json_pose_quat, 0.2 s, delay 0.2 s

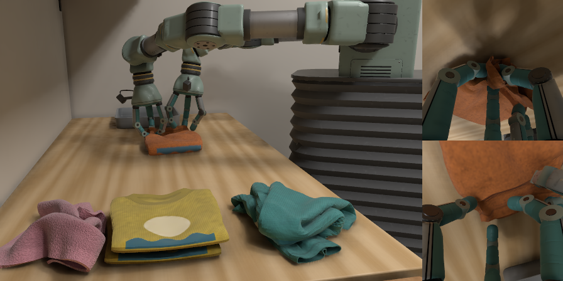R 538 108 49, 9 17 -98, 97 -23 5, 47, tips 0 -32 147, 27 15 147, -27 15 147. L 614 167 25, -14 0 -99, 41 -91 -6, 7, tips 0 11 143, 9 -5 143, -11 -6 143. Base. Camera 105 1187 289, 30 -92 -24, -95 -31 0
{"right": {"position": [0.538, 0.108, 0.049], "rotation": [0.036, -0.778, -0.621, -0.089], "gripper": 0.047, "thumb": [0.000, -0.032, 0.147], "index": [0.027, 0.015, 0.147], "middle": [-0.027, 0.015, 0.147]}, "left": {"position": [0.614, 0.167, 0.025], "rotation": [0.016, -0.975, -0.210, 0.067], "gripper": 0.007, "thumb": [0.000, 0.011, 0.143], "index": [0.009, -0.005, 0.143], "middle": [-0.011, -0.006, 0.143]}, "base": [0.000, 0.000, 0.000]}

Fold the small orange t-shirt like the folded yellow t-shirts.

{"right": {"position": [0.539, 0.110, 0.037], "rotation": [0.041, -0.788, -0.608, -0.085], "thumb": [0.000, -0.031, 0.147]}, "left": {"gripper": 0.020, "thumb": [0.000, -0.010, 0.129], "index": [-0.019, 0.011, 0.118], "middle": [0.018, 0.011, 0.118]}}
